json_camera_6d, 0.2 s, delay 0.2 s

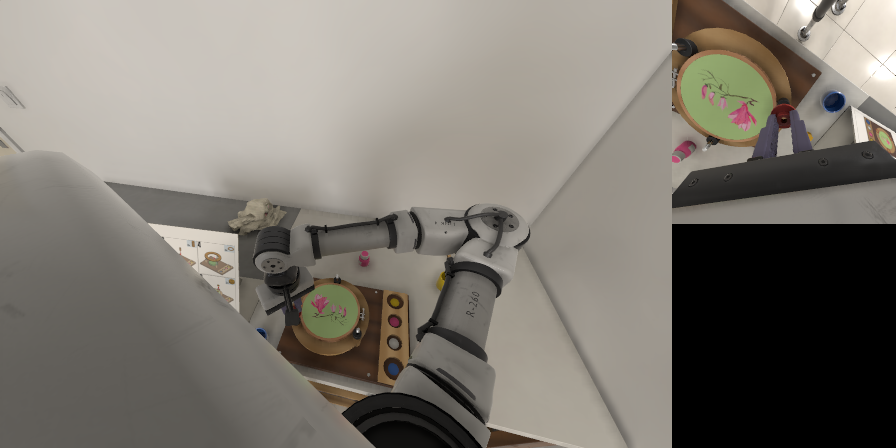R -105 208 543, 1 73 68, -84 38 -39, 18. Base. Camera 648, 0 -73 -68
{"arm": {"position": [-0.105, 0.208, 0.543], "rotation": [0.546, 0.570, -0.614, -0.838, 0.378, -0.394], "gripper": 0.018}, "base": [0.000, 0.000, 0.000]}

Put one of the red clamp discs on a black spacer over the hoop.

{"arm": {"position": [-0.104, 0.210, 0.544], "rotation": [0.545, 0.570, -0.615, -0.838, 0.378, -0.393], "gripper": 0.000}, "base": [0.000, 0.000, 0.000]}
